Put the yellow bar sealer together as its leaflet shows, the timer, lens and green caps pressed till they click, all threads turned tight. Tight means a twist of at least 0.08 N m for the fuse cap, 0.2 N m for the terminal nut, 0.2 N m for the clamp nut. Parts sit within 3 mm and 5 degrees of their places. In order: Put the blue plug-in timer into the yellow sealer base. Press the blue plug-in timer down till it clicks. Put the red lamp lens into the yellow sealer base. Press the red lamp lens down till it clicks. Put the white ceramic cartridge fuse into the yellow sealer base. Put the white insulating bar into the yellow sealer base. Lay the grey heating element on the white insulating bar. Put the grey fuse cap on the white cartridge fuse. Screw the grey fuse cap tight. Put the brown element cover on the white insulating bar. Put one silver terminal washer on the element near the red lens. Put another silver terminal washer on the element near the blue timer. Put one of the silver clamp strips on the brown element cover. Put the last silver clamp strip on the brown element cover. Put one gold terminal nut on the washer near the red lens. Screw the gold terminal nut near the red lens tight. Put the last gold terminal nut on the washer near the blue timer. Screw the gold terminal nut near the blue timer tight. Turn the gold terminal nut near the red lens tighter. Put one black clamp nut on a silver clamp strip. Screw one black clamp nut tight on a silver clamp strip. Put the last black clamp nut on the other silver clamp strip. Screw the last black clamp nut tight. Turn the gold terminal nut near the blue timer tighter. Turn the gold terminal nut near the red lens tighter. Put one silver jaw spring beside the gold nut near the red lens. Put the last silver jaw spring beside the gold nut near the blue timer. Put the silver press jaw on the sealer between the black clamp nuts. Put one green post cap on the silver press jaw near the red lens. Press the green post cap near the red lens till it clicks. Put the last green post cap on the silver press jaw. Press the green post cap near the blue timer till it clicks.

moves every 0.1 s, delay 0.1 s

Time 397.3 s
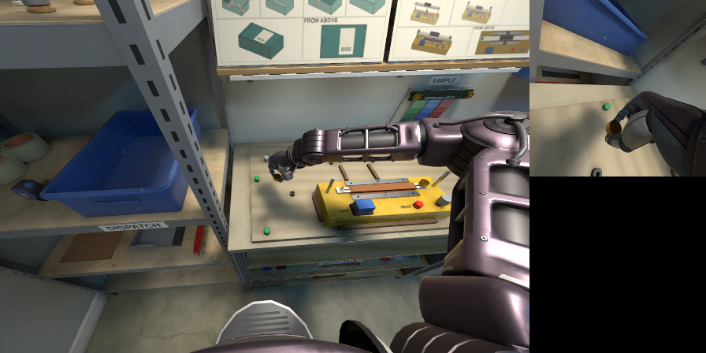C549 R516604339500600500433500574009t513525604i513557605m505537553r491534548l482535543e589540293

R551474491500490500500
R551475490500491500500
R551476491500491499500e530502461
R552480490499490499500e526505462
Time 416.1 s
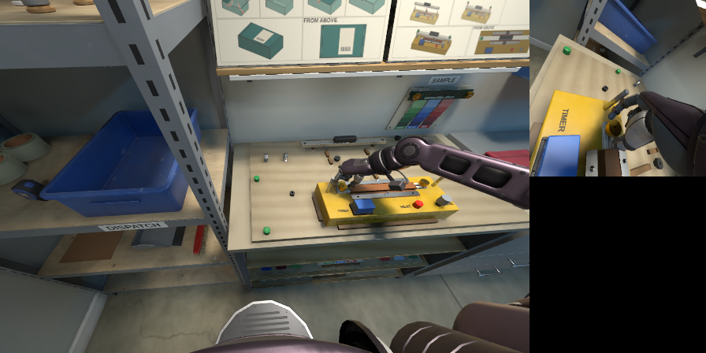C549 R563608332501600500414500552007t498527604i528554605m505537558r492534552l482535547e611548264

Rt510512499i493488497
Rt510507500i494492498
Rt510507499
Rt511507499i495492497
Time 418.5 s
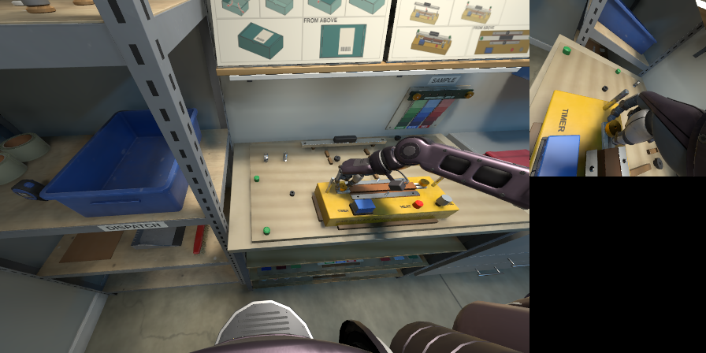C549 R563608332501600500414500552003t502529605i524552606m505537558r492534552l482535547e611548263

Rt512508497i494492496
Ri494491496
Rt512510496i494490496
Ri495489497
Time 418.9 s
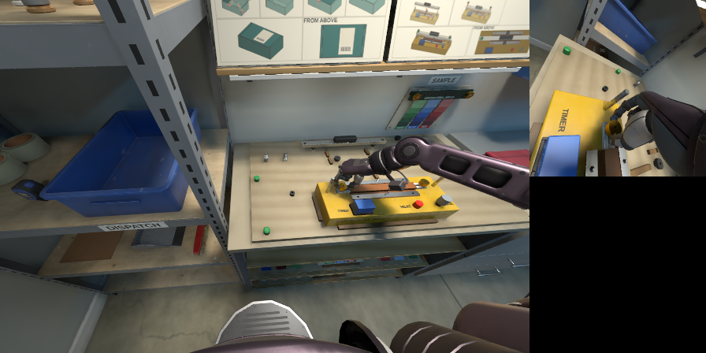C549 R563608332501600500414500552008t508526605i518556605m505537558r492534552l482535547e611548263

Rt509512496i496489497
Rt504500500i496500500
Rt503497500i498503500
Rt501496500i499504500
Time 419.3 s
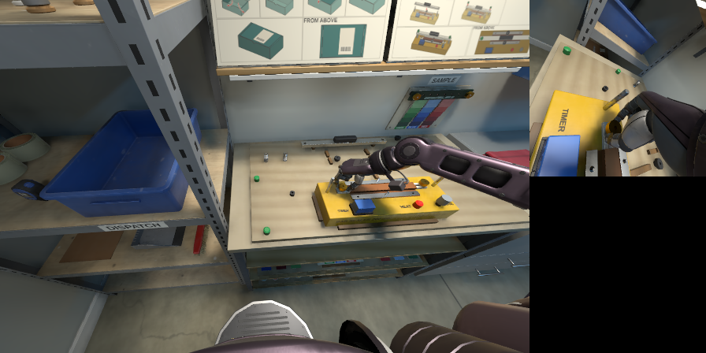C549 R563608332501600500414500552012t514524605i512558606m505537558r492534552l482535547e611548264

Rt498497500i502503500
Rt491499500i508501500
Rt486503500i513497500
Rt486507499i514493499
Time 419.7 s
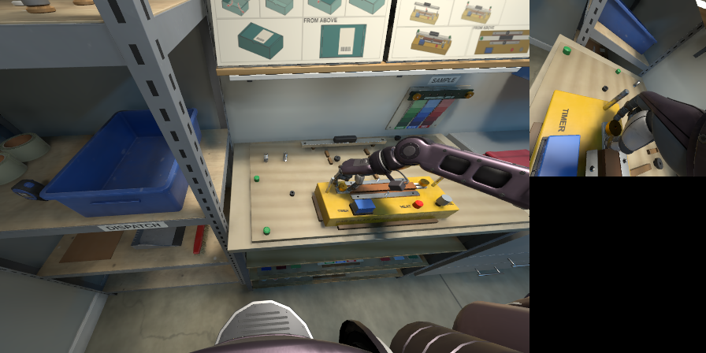C549 R563608332501600500414500552015t506521605i520560606m505537558r492534552l482535547e611548263

Rt492508499i508492499
Rt501510500i500491499
Rt508512499i494489498
Rt510512498i493489497
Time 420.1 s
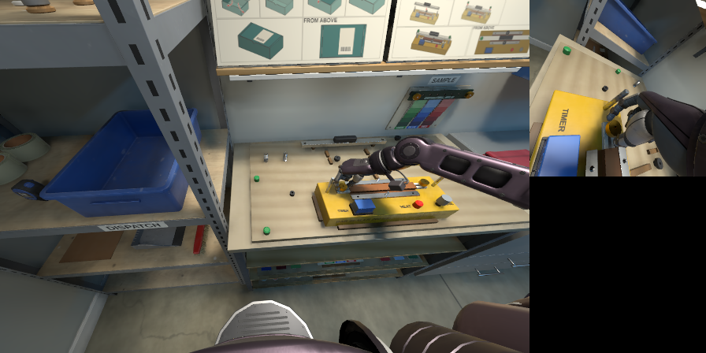C549 R563608332501600500415500552002t500530605i526551605m505537558r492534552l482535547e611548263

Rt510507499i494492498
Rt510507499
Rt511507498i495492497
Rt511508498i494492497
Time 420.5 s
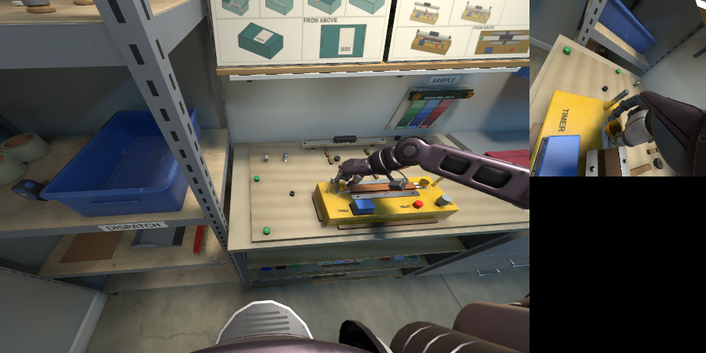C549 R563608332501600500414500552004t503529605i523553606m505537558r492534552l482535547e611548264

Rt512509497i494491496
Ri494491496
Rt511511496i495490496
Rt510512496i496489497
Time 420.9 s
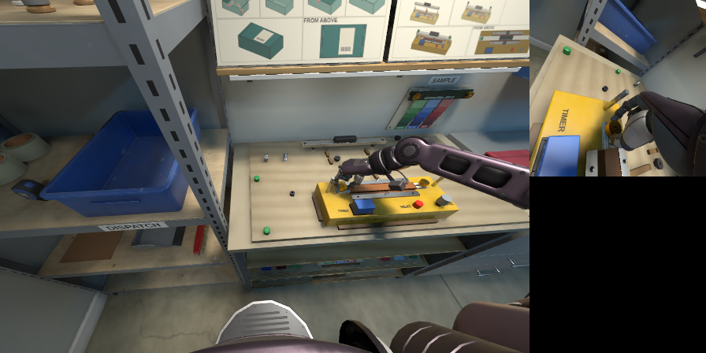C549 R563608332501600500414500552009t509525605i517556605m505537558r492534552l482535547e611548263

Ri497488497
Rt503498500i497502500
Rt502495500i498504500
R499500499t500495500i501504500
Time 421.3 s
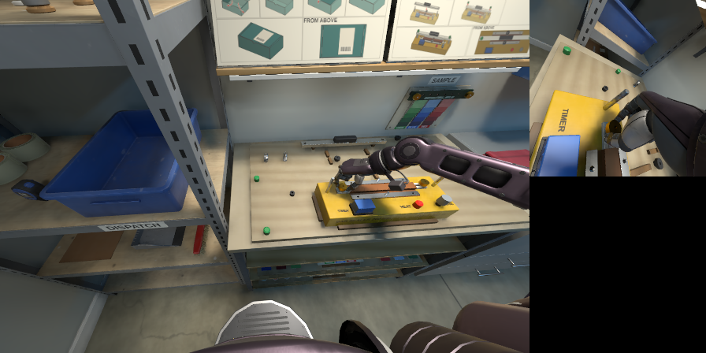C549 R563608332501600500414500552012t514523605i512559606m505537558r492534552l482535547e611548263

Rt494498500i506502500
Rt488502500i512498500
Rt485506500i514494500
Rt489508499i510493499
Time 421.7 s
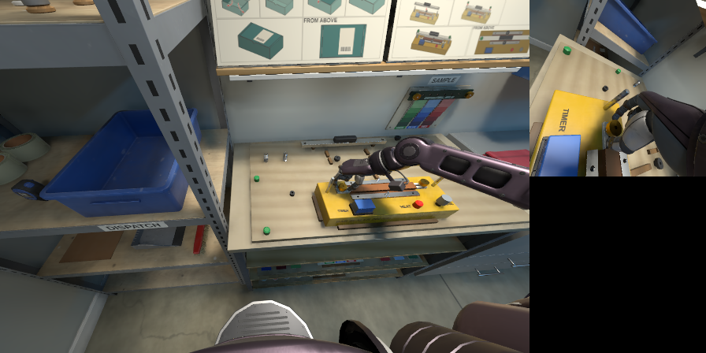C549 R563608332501600500414500552013t504522605i523559606m505537558r492534552l482535547e611548263

Rt497509499i503492499
Rt505511499i496490498
Rt509512499i493488497
Rt510508500i494491498
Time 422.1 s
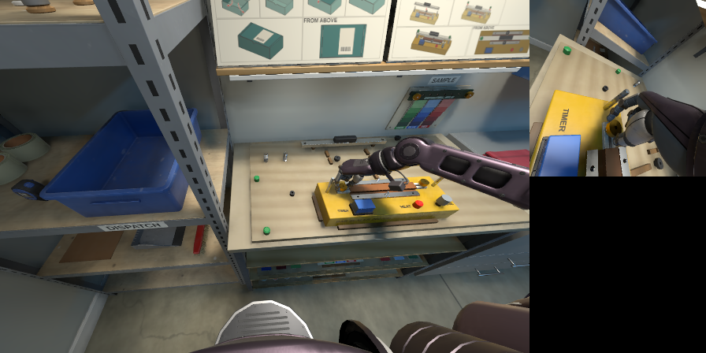C549 R563608332501600500415500552002t501530605i526551605m505537558r492534552l482535547e611548263

Rt510507499
Rt511507498i495492497
Ri494492497
Rt511508497i493492496
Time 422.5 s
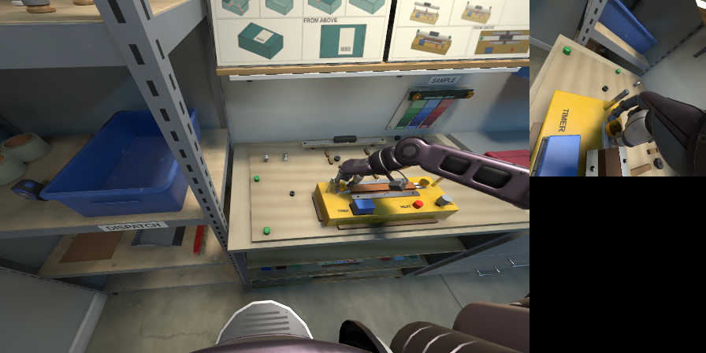C549 R563608332501600500414500552005t503528605i523553606m505537558r492534552l482535547e611548263

Rt511509497i493491496
Rt511510496i494490496
Rt511512496
Ri498488497
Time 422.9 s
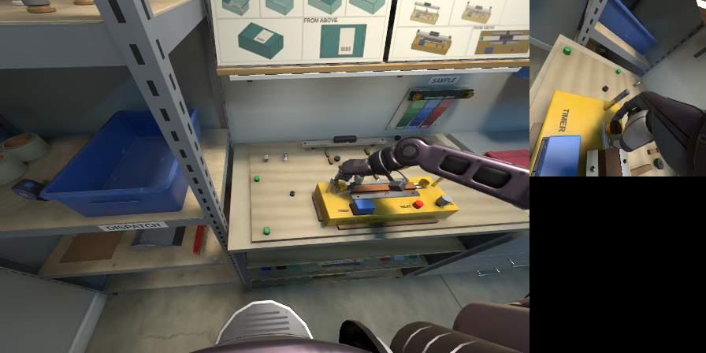C549 R563608332501600500414500552009t511525605i515556605m505537558r492534552l482535547e611548263

Rt503500500i497501500
Rt502496500i498503500
Rt501495500i499504500
Rt497497500i504503500
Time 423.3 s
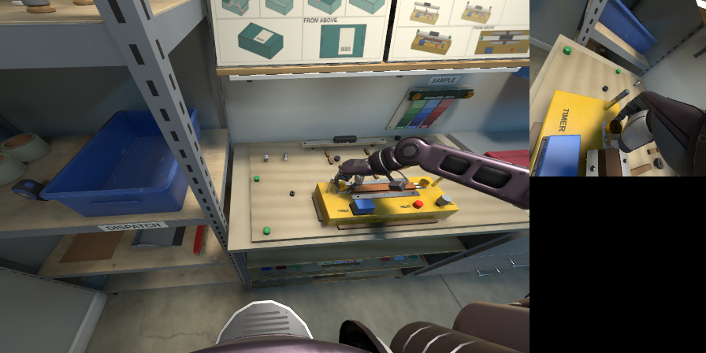C549 R563608332501600500414500552014t514522605i512560606m505537558r492534552l482535547e611548263

Rt490500500i509500500
Rt485504500i513495500
Rt486507500i513493500
Rt494508499i507492499
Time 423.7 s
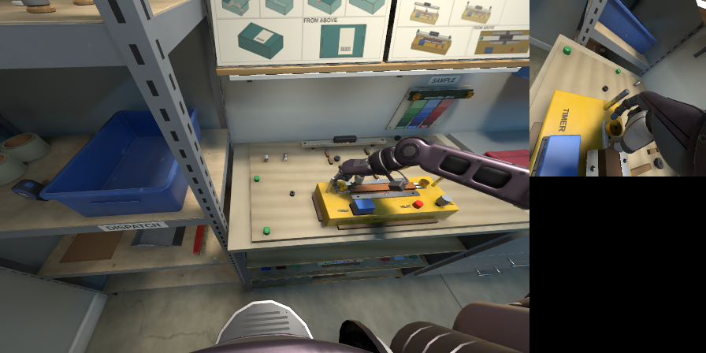C549 R563608332501600500414500552011t500524605i525557606m505537558r492534552l482535547e611548263

Rt503511499i499490498
Rt509513499i493488497
Rt511508500
hold
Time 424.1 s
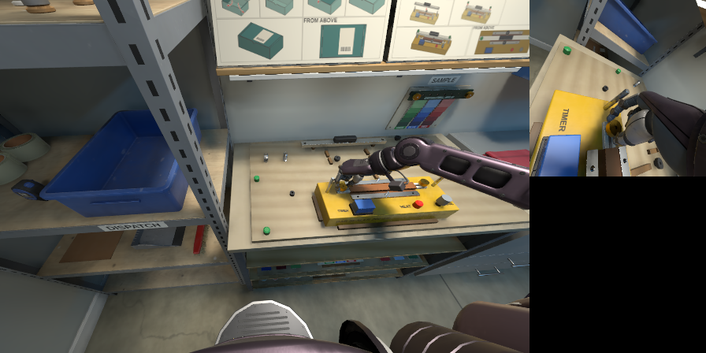C549 R563608332501600500415500552002t501530605i525551605m505537558r492534552l482535547e611548263

Rt510507498i495492497
Rt510507498i494492497
Rt511508497i493492496
Rt512509497i493492496
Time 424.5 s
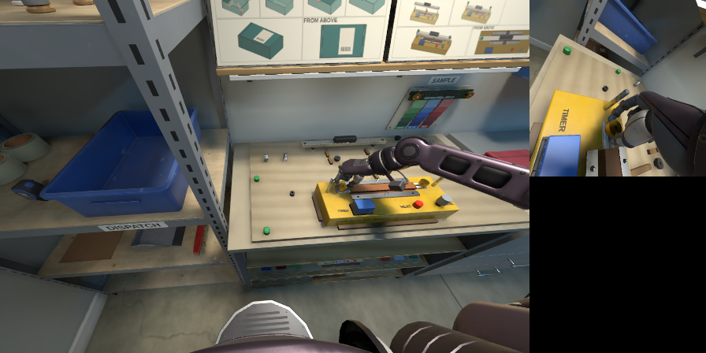C549 R563608332501600500414500552005t504528605i522554606m505537558r492534552l482535547e611548263

Rt512510497i494491497
Rt511511496i495490497
Rt509512496i496488497
Rt504500500i496500500
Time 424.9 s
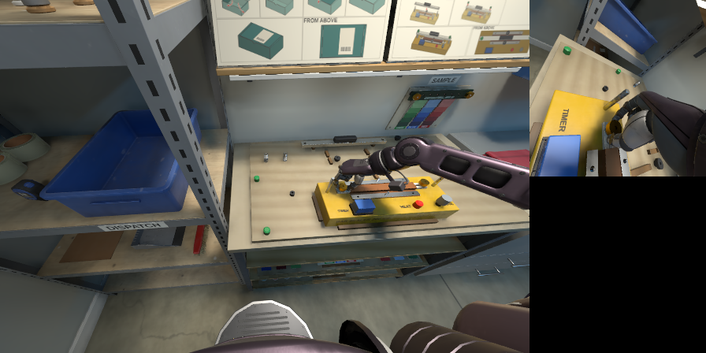C549 R563608332501600500414500552009t512525605i514557606m505537558r492534552l482535547e611548263

Rt503497500i498502500
Rt501495500i499504500
Rt499496499i501503499
Rt493498500i507501500
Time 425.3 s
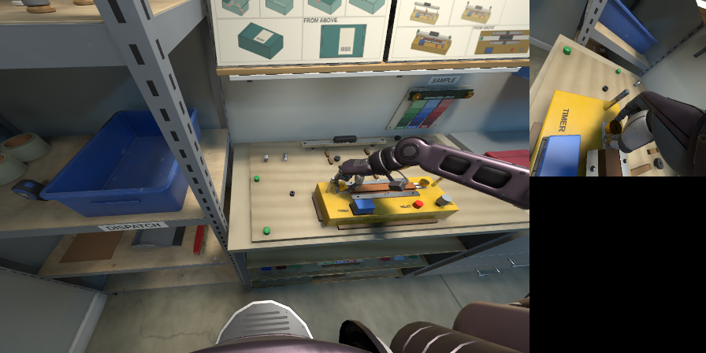C549 R563608332501600500414500552015t514521605i512560606m505537558r492534552l482535547e611548263

Rt487503500i512497500
Rt485507500i514494500
Rt490508500i509492500
Rt499510499i502491499
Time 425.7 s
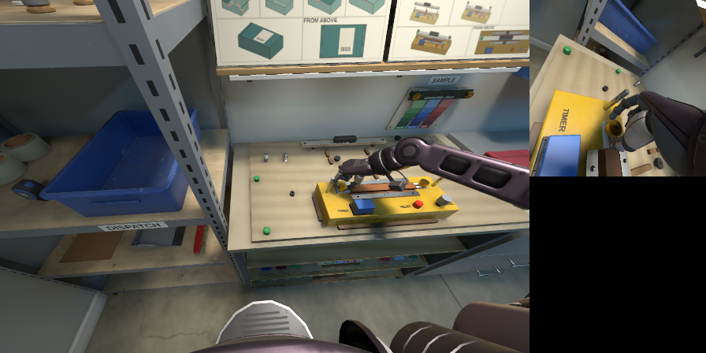C549 R563608332501600500414500552009t499525605i527556606m505537558r492534552l482535547e611548263

Rt507512499i495489498
Rt510512498i493488496
Rt510507499i494492497
Rt510507499
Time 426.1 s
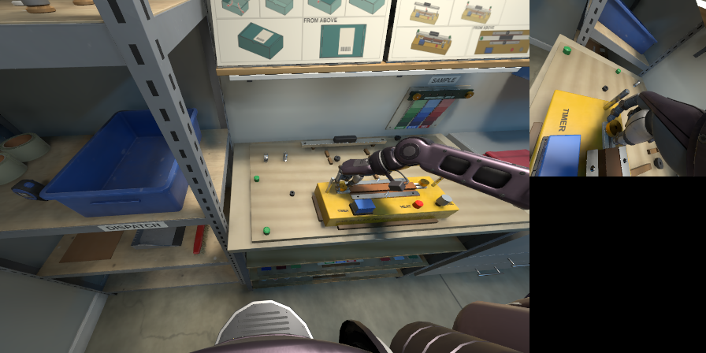C549 R563608332501600500415500552002t501530604i525552605m505537558r492534552l482535547e611548263

Rt511507499i495492497
Rt511508498i494492497
Rt512508497i494492496
Rt512509497i493491497
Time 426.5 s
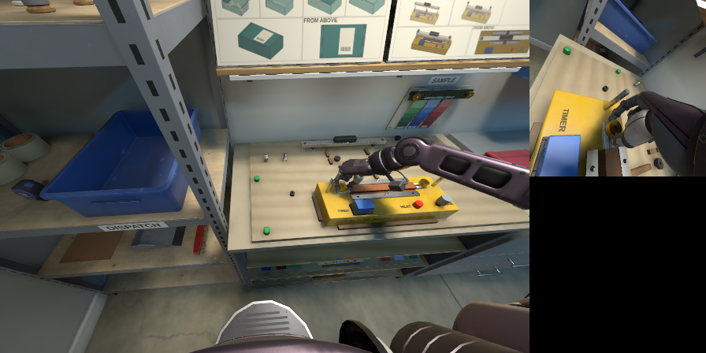C549 R563608332501600500414500552006t505527605i521554606m505537558r492534552l482535547e611548263

Rt511510496
Rt510512496i495489497
hold
Rt504499500i497501500
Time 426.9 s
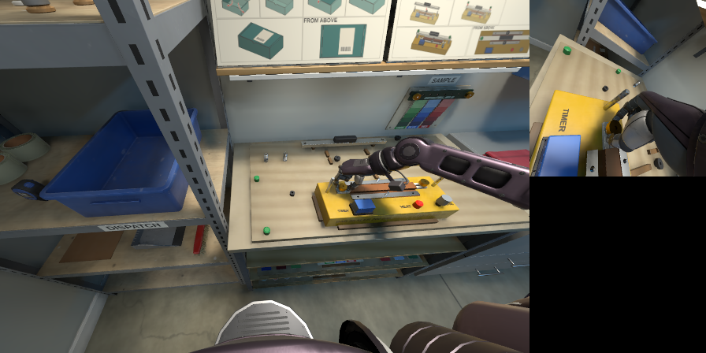C549 R563608332501600500414500552009t513525605i514557606m505537558r492534552l482535547e611548263

Rt502496500i499504500
Rt500495500
Rt495497500i504502500
Rt489501500i510499500
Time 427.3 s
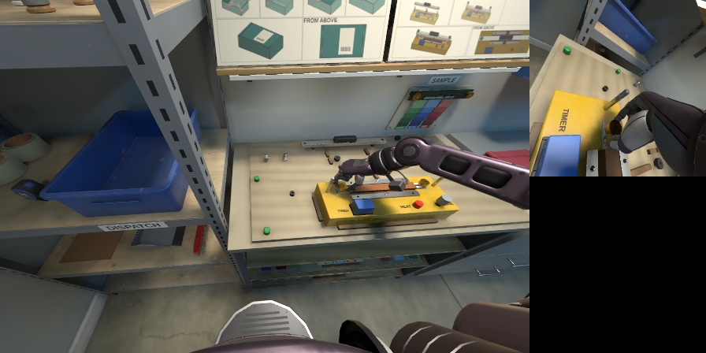C549 R563608332501600500414500552016t513521605i513561606m505537558r492534552l482535547e611548263

Rt485505500i514495500
Rt487507499i512493499
Rt495509499i505492499
Rt504511499i497490498
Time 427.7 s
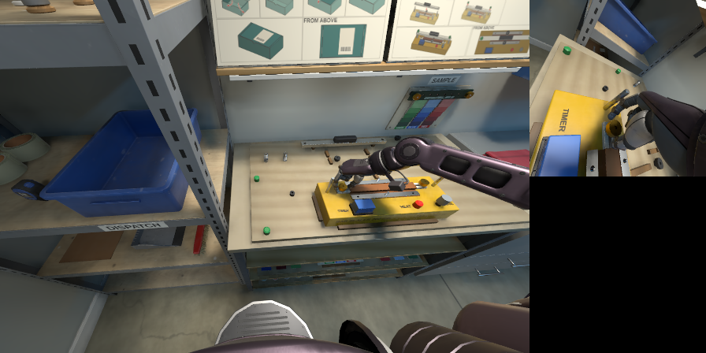C549 R563608332501600500414500552006t498527604i528554605m505537558r492534552l482535547e611548263

Rt509512499i493488497
Rt511508500i494491498
hold
Rt511507499i495492497
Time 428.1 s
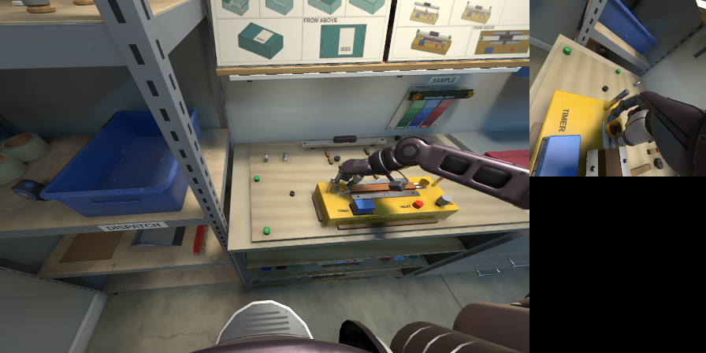C549 R563608332501600500415500552003t502530605i525552606m505537558r492534552l482535547e611548263

Rt511508498i494492497
Rt511508497i493492496
Rt511509496i493491496
R499500500t511510496i494490496
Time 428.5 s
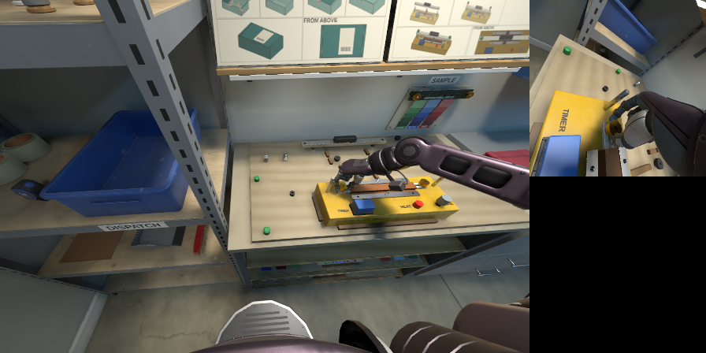C549 R563608332501600500414500552007t506527605i519555606m505537558r492534552l482535547e611548263

Rt511511496
Ri497488497
Rt505500500i497500500
Rt503497500i498503500
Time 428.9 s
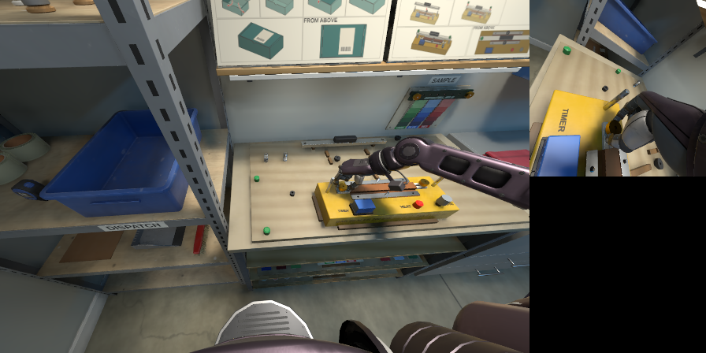C549 R563608332501600500414500552010t513525605i513557606m505537558r492534552l482535547e611548264

Rt501496500i499504500
Rt497497500i502503500
Rt491499500i508501500
Rt486503500i513497500
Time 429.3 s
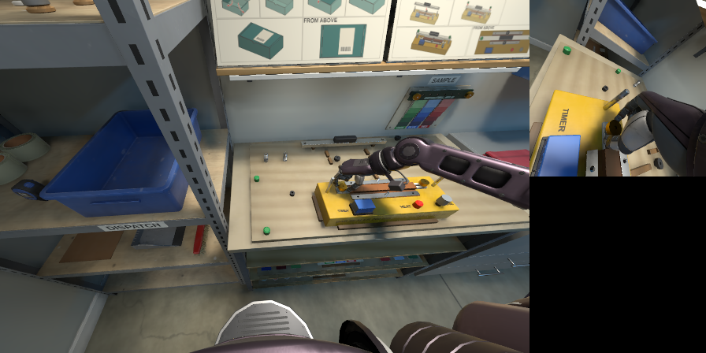C549 R563608332501600500414500552016t511521605i515561606m505537558r492534552l482535547e611548264

Rt486507500i514493500
Rt492508500i508492500
Rt501510499i500491498
Rt508512499i494488497
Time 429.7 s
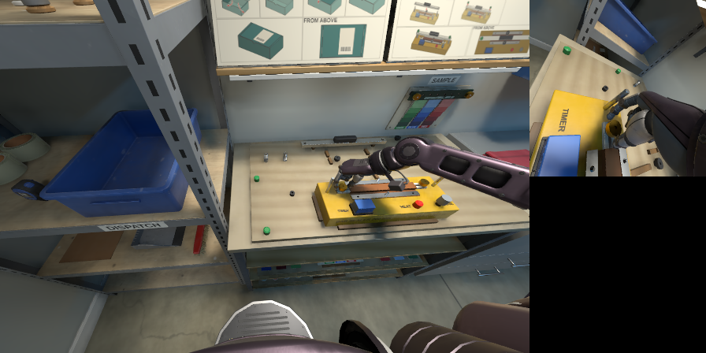C549 R563608332501600500414500552004t499529605i527553606m505537558r492534552l482535547e611548264

Rt510512498i493488496
Rt510507500i494492498
Rt510507499
Rt510507498i494492497
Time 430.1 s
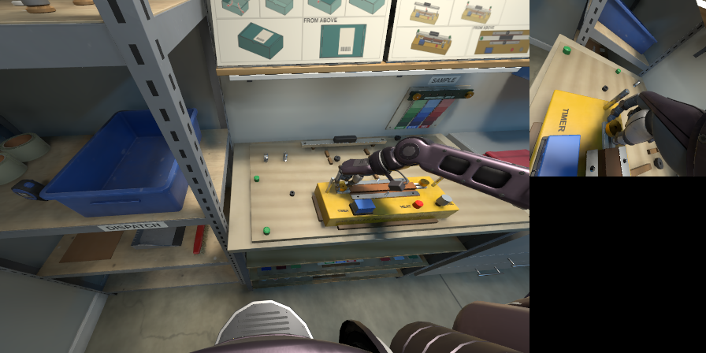C549 R563608332501600500415500552003t502529605i524552606m505537558r492534552l482535547e611548264

Rt511508497i494492496
Rt512509497i494491496
Ri494491496
Rt511511497i494490497
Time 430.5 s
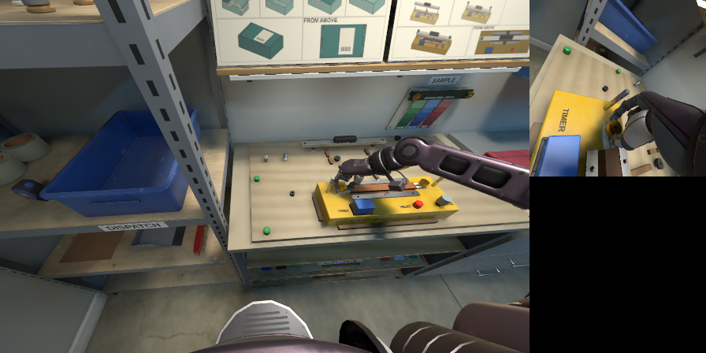C549 R563608332501600500414500552008t507526605i519555605m505537558r492534552l482535547e611548264

Rt510512496
hold
Rt503498499i498502500
Rt502495500i499504500
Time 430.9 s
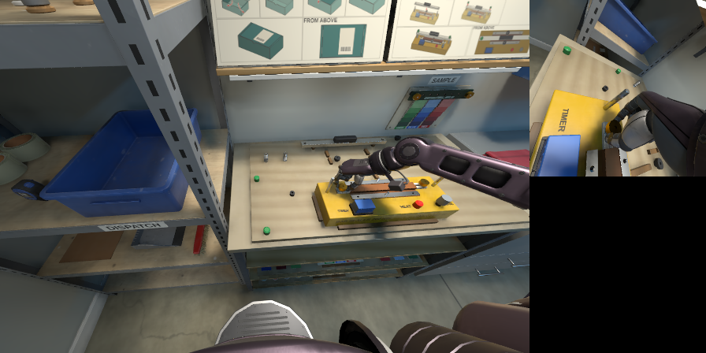C549 R563608332501600500414500552010t514525605i513557606m505537558r492534552l482535547e611548264

Rt499496500i500504500
Rt494498500i505502500
Rt488502500i511498500
Rt485506500i514494500
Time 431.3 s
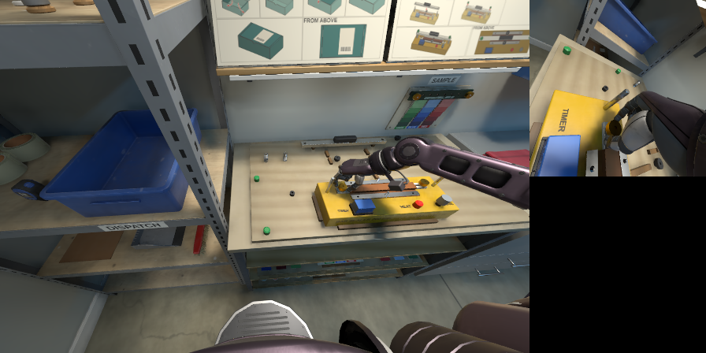C549 R563608332501600500414500552015t509521605i517560606m505537558r492534552l482535547e611548264

Rt489508500i511493500
Rt497509499i503492499
Rt506511499i497490498
Rt510512499i493488497
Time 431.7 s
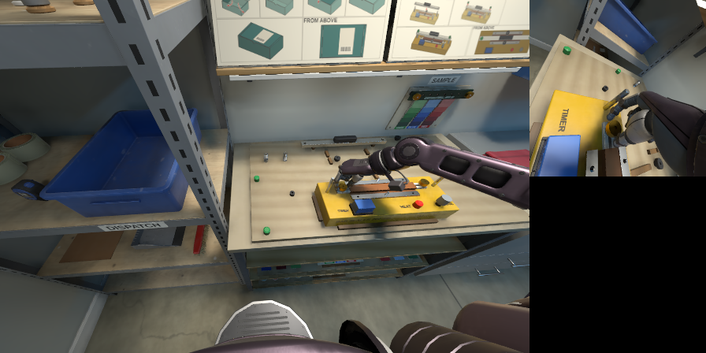C549 R563608332501600500414500552002t500530605i526552605m505537558r492534552l482535547e611548264

Rt511507500i495491498
Rt510507499i494492497
Rt510507498
Rt511508498i494492497
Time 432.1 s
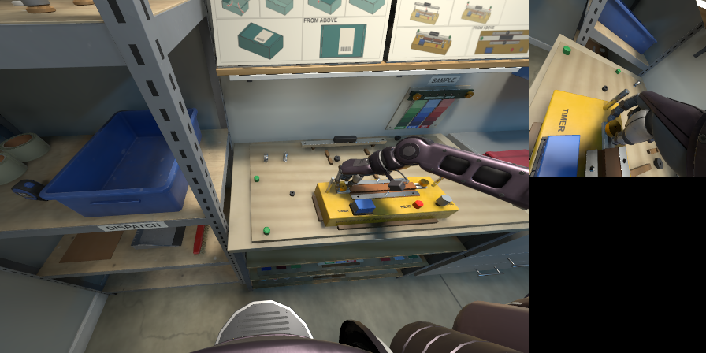C549 R563608332501600500414500552004t502529605i524552606m505537558r492534552l482535547e611548264

Rt511509497i494492496
Rt512509497i494491497
Rt512510496i494490496
Ri495489497
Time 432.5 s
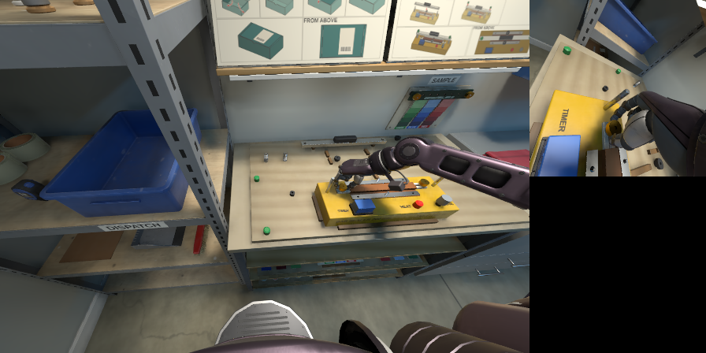C549 R563608332501600500414500552009t508525605i518556606m505537558r492534552l482535547e611548264

hold
Rt504500500i497501500
Rt502497500i498504500
Rt501496500i499504500
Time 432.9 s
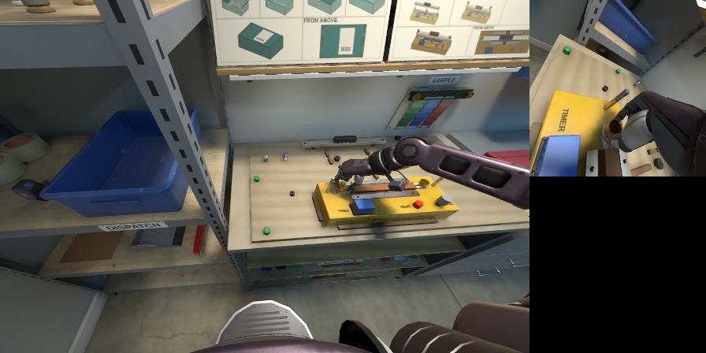C549 R563608332501600500414500552012t514524605i513558606m505537558r492534552l482535547e611548264

Rt497497500i503503500
Rt490500500i509500500
Rt486504500i514496500
Rt486507499i513493499
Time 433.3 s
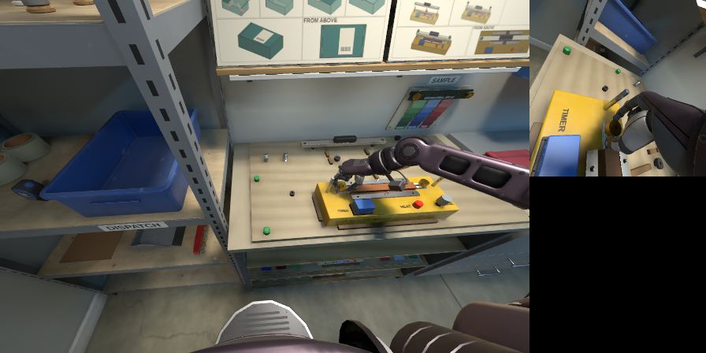C549 R563608332501600500414500552014t506522605i521560606m505537558r492534552l482535547e611548264

Rt493508499i506492499
Rt502510499i498490498
Rt509512499i494488497
Rt511508500i494491498
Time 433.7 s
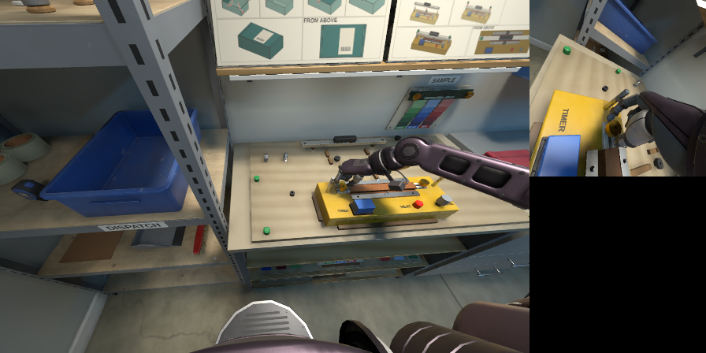C549 R563608332501600500415500552002t500530604i526551605m505537558r492534552l482535547e611548264

hold
Rt510507499i494492498
Rt510508498i494492497
Rt511508497i494492496
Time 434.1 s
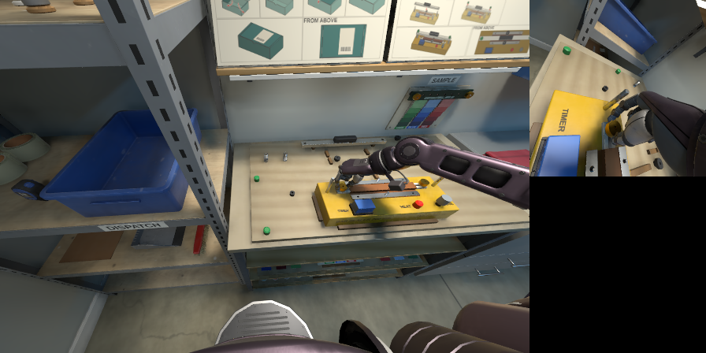C549 R563608332501600500414500552004t503528605i523553606m505537558r492534552l482535547e611548264

Rt512509497i494491496
Ri494491496
Rt511511497i494490497
Rt510512496
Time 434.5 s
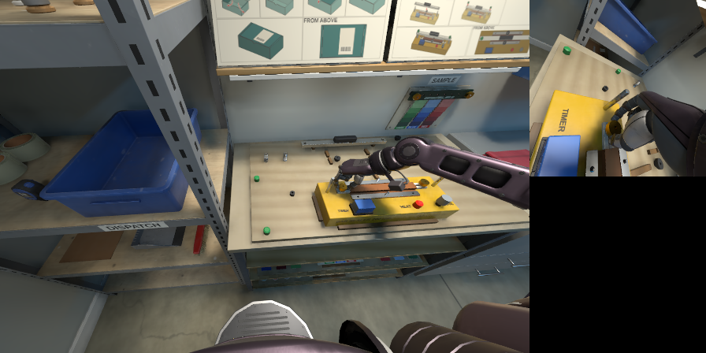C549 R563608332501600500414500552009t509525605i516556605m505537558r492534552l482535547e611548264

Rt505500499i496500500
Rt503498499i498502500
Rt501496500i499504500
Rt499497500i502503500
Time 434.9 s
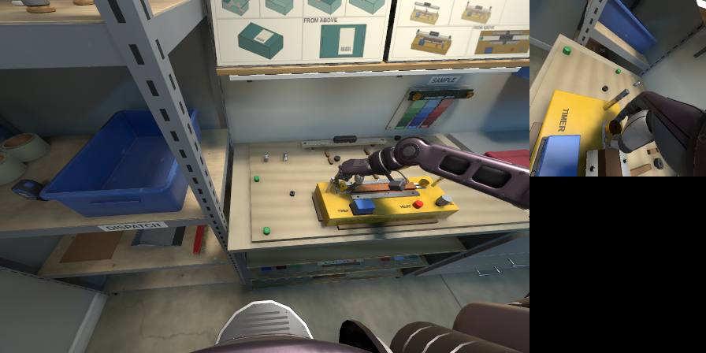C549 R563608332501600500414500552013t514523604i512559606m505537558r492534552l482535547e611548264

Rt493498500i507502500
Rt487502500i512497500
Rt485506500i514494500
Rt490508500i509492500
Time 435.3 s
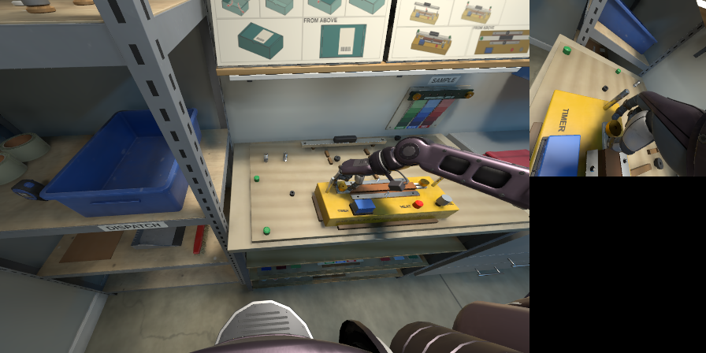C549 R563608332501600500414500552013t502523605i524558606m505537558r492534552l482535547e611548264

Rt499510500i502491499
Rt507512499i495489498
Rt510512498i493488496
Rt510507499i494492497
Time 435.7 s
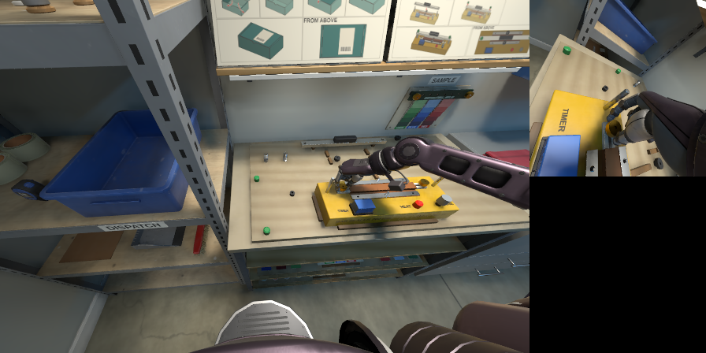C549 R563608332501600500415500552002t501530605i525551606m505537558r492534552l482535547e611548264

Rt510507499
Rt511507499i495492497
Rt511508498i494492497
Rt512509497i494492496
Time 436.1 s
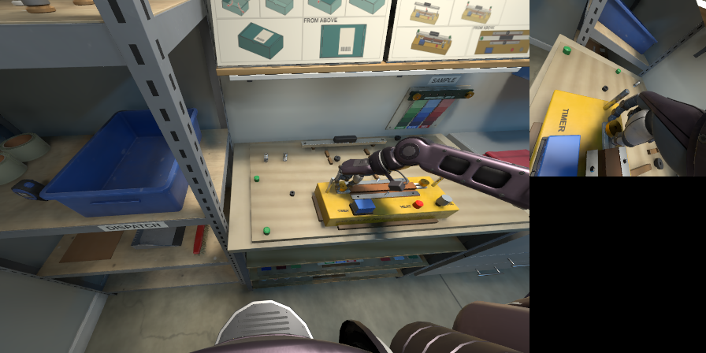C549 R563608332501600500414500552005t503528605i523553606m505537558r492534552l482535547e611548264

Rt512509496i494491496
Rt511511496i494490496
Rt510512496i495489497
hold
